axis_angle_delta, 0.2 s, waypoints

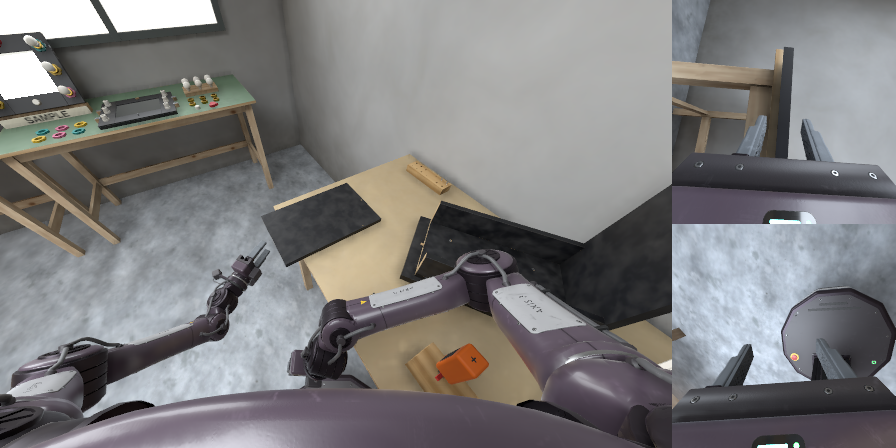R 218 79 724, 2 28 -96, -1 -96 -28, 80. L 573 255 768, 91 -41 0, -1 0 100, 44. Base. Head 0 50. Camera 131 2 1432, 64 0 -77, 0 -100 0

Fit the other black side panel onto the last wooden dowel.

right position: 0.0 -0.1 0.0; rotation: -0.28 0.63 0.73 0.6
left position: 2.0 -1.0 0.0; rotation: 0.37 0.47 -0.80 0.6
base: 0.0 0.0 0.0
head: -0.2 0.2
